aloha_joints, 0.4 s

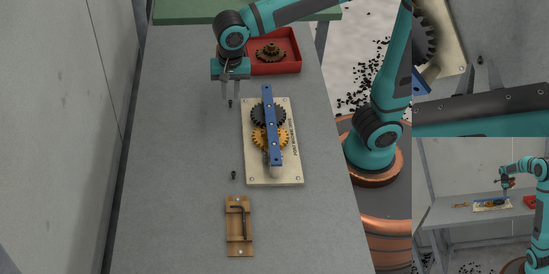R joints -19 -5 111 0 74 102, 563 177 55, 0 0 -100, 99 13 0, 24. Camera 469 1198 971, 11 -67 -73, -99 -13 -4
[-0.340, -0.092, 1.939, 0.000, 1.292, 1.783, 0.22]

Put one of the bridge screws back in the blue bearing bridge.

[-0.340, -0.085, 1.967, 0.000, 1.258, 1.783, 0.22]
